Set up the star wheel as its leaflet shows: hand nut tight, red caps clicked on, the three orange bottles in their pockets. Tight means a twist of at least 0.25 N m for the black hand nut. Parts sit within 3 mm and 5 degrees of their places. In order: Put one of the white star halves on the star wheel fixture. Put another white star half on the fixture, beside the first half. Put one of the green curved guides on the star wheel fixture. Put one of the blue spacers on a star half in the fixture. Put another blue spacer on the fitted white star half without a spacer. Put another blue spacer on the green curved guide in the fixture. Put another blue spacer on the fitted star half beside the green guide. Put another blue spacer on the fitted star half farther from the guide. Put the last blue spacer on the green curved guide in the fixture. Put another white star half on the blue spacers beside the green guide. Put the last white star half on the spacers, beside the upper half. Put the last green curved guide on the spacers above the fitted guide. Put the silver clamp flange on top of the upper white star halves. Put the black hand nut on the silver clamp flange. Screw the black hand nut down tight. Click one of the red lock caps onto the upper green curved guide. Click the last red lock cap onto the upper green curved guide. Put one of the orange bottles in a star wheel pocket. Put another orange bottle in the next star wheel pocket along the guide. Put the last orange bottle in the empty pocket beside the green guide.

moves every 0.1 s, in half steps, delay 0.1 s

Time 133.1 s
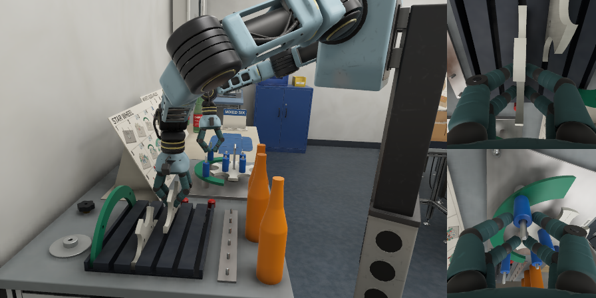C517 R489593538508597477598496520026t518480630i519522631m481511628r481490628e555510546 L468596436500600499400500506003t518509630i519490631m481489631r481509631e491506373

Rm500509502r500491502 L492448526504478476500
Rm500506501r500494501 L490466535505472469500
L487478539508468465500
L488482541508468465500
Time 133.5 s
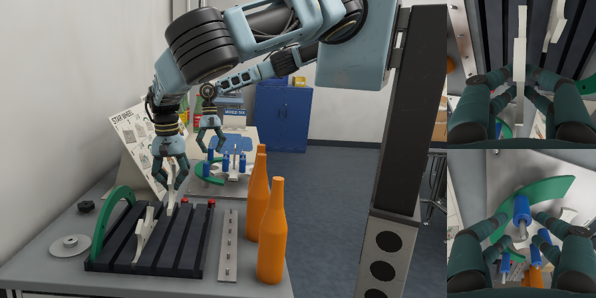C517 R489593538508597477598496520036t518474631i519527631m481524630r481476630e555510546 L467587439511599502401511495003t518509630i519490631m481489631r481509631e490504373

L489482543508466465500
R504500500 L491482542508466465500
R504502500 L488482541508464465500
L490484540508466465500e487512543
